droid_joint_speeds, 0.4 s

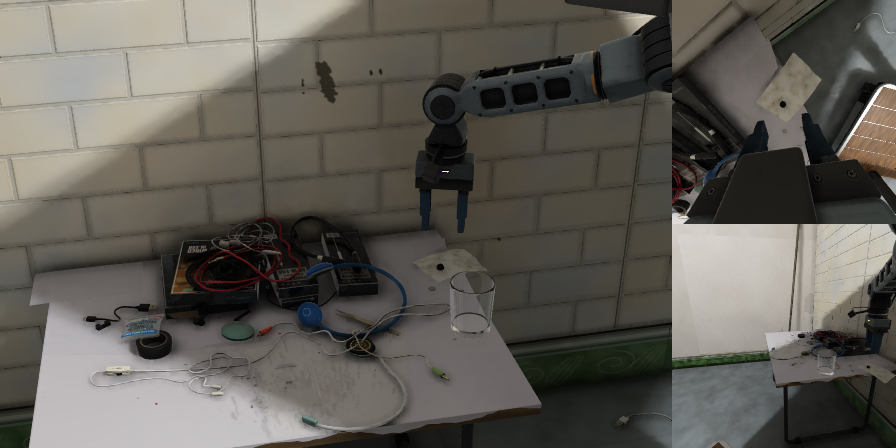R joints -113 -47 84 75 49 -75 81, 794 -192 509, 1 0 -100, -91 -42 0, 50. Torso joints 244. Camera 106 1113 1275, 51 -73 -46, -83 -56 -2

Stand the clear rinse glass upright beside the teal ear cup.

[0.38, 0.12, -0.29, 0.75, -0.24, -0.30, 0.40, 0.00, 0.000]
